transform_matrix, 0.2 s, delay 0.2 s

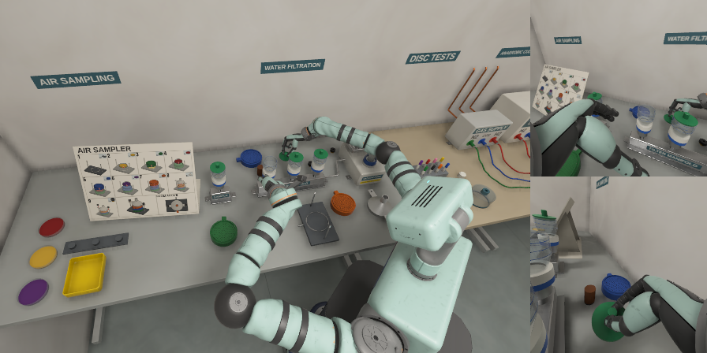R 669 -328 109, -3 54 -84, 100 6 0, 3, tips 13 27 104, 13 48 105, 5 37 55. L 529 -49 258, 5 -71 -71, -100 -8 1, 81, tips 13 11 103, 18 -89 104, 3 -89 105. Base. Camera 218 492 996, 37 -55 -75, -79 -61 6
right matrix: -0.049 0.998 -0.031 0.669 0.838 0.058 0.542 -0.328 0.543 0.001 -0.840 0.109; gripper: 0.003; thumb: 0.013 0.027 0.104; index: 0.013 0.048 0.105; middle: 0.005 0.037 0.055
left matrix: 0.059 -0.997 0.050 0.529 -0.704 -0.077 -0.706 -0.049 0.707 0.006 -0.707 0.258; gripper: 0.081; thumb: 0.013 0.011 0.103; index: 0.018 -0.089 0.104; middle: 0.003 -0.089 0.105
base: 0.000 0.000 0.000

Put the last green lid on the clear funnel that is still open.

right matrix: -0.070 0.996 -0.046 0.666 0.836 0.084 0.542 -0.298 0.544 -0.001 -0.839 0.192; gripper: 0.000; thumb: 0.015 0.042 0.099; index: 0.016 0.035 0.100; middle: 0.005 0.037 0.054
left matrix: 0.059 -0.997 0.050 0.529 -0.704 -0.077 -0.706 -0.049 0.708 0.006 -0.706 0.258
